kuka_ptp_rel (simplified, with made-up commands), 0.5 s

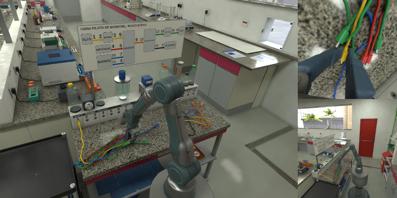R joints -21 17 128 5 24 88, 447 170 19, 16 10 -98, 93 32 18, 13. Torso joints 97. Base. Camera -452 389 962, 78 -30 -55, -33 -94 4

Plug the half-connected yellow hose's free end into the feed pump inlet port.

PTP_REL {A1 0.02, A2 -4.60, A3 -2.32, A4 -0.87, A5 6.92, A6 0.54}
GRIP(0.0)
